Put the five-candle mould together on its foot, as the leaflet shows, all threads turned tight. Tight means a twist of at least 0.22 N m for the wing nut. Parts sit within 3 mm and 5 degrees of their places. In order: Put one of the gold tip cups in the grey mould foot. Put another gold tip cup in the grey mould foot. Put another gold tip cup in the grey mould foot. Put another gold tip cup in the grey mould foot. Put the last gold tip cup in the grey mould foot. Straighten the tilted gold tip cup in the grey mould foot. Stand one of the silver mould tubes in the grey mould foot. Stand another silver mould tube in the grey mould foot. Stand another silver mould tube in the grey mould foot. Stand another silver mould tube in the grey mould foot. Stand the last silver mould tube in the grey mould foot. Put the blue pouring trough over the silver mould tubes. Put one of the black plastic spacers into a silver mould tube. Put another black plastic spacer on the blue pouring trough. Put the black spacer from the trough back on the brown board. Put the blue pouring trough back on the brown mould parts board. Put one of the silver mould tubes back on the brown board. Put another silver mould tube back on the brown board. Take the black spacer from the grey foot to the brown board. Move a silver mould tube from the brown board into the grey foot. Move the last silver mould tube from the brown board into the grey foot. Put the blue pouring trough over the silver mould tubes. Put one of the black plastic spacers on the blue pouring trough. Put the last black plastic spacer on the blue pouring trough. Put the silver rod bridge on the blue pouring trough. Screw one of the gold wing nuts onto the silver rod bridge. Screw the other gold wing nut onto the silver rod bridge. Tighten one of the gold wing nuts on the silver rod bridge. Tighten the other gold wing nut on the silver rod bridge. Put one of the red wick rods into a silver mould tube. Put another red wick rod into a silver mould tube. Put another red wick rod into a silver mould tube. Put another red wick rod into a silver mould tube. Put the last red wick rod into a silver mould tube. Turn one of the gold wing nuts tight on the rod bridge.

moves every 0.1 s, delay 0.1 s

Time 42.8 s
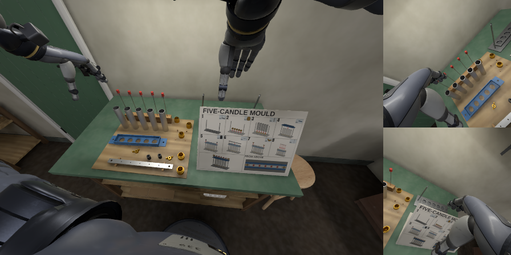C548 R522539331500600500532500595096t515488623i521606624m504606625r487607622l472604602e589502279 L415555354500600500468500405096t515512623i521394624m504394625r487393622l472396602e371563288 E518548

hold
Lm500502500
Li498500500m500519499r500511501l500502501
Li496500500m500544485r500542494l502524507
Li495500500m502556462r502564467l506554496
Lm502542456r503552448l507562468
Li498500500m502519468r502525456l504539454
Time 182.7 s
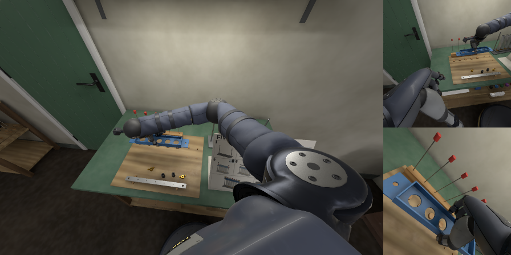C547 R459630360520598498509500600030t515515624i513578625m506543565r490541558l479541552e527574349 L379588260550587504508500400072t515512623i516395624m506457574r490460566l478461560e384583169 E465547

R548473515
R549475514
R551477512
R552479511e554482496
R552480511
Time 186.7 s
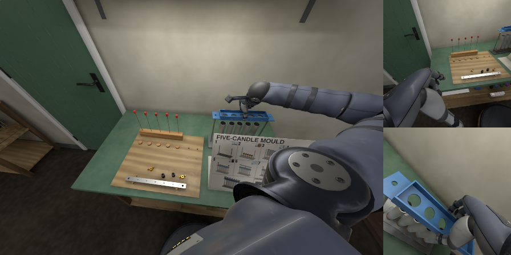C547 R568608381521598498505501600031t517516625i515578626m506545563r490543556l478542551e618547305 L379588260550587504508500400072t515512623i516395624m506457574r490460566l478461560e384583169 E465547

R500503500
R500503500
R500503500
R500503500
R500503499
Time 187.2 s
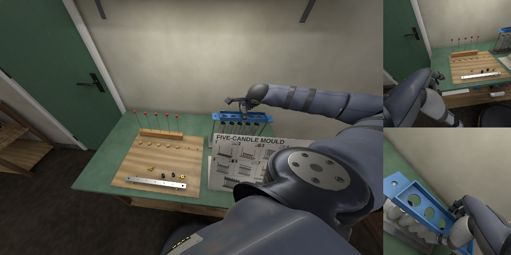C547 R568610381521598498504501600031t517516625i515578626m506545563r490543556l478542551e618547306 L379588260550587504508500400072t515512623i516395624m506457574r490460566l478461560e384583169 E465547

R500503499
Rt501533491
hold
hold
R500504499
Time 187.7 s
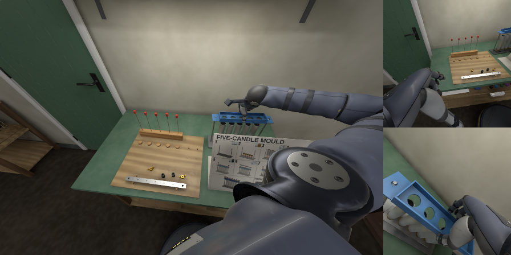C547 R568612381521598498505501600031t516516625i515578626m506545563r490543556l478542551e618547306 L379588260550587504508500400072t515512623i516395624m506457574r490460566l478461560e384583169 E465547

R500509499
R500512499
R500512499
R500512500
R499511500
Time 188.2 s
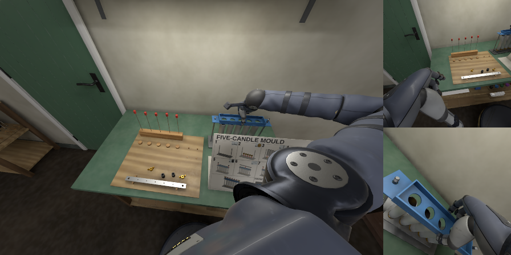C547 R568617380521598498505501600031t516516625i515578626m506545563r490543556l478542551e617547307 L379588260550587504508500400072t515512623i516395624m506457574r490460566l478461560e384583169 E465547

R499508499
R500505499
R500502499
hold
hold
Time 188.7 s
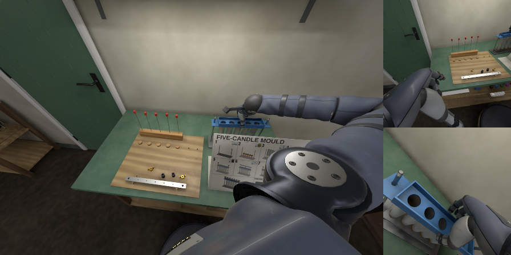C547 R568621380521598498505501600031t516516625i515578626m506545563r490543556l478542551e617547308 L379588260550587504508500400072t515512623i516395624m506457574r490460566l478461560e384583170 E465547

hold
R500500500t501517497i502483497
Rt500501500i500500501
Rt500499500i500502500
Rt500497500i500502500
Rt500497500i500503500
Rt500492500i500507500m500499503r500499502l500499502
Rt500494500i500506500m500499506r501497503l500498504
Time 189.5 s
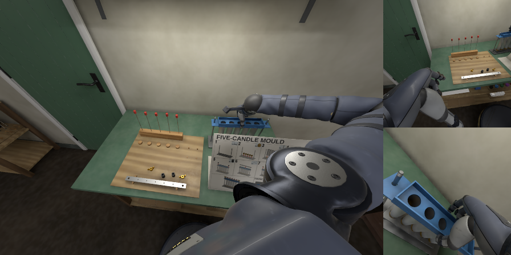C547 R568621381521598498505501600036t516512625i515581626m506545563r490543556l478542551e617547308 L379588260550587504508500400072t515512623i516395624m506457574r490460566l478461560e384583170 E465547

Rt499497500i500502500r500498506l500499503
R500497500m500500506r500499504l501499505
R500491500m500500505
R500484500t500501500m500499505r500500502l501499504
R500478499r500500502l500500502
